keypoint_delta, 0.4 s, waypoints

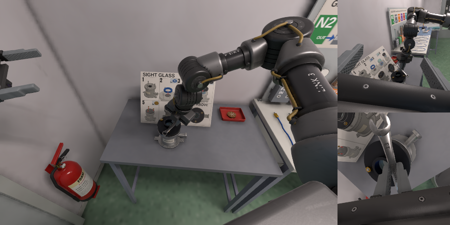R 32 472 443, -15 95 29, 74 30 -60, 12. L -340 162 331, 94 -4 34, 33 34 -88, 110. Base. Camera 638, 0 68 73, 100 0 0

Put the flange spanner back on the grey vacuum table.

R604543499524512475515498503 L499500500 B500500500
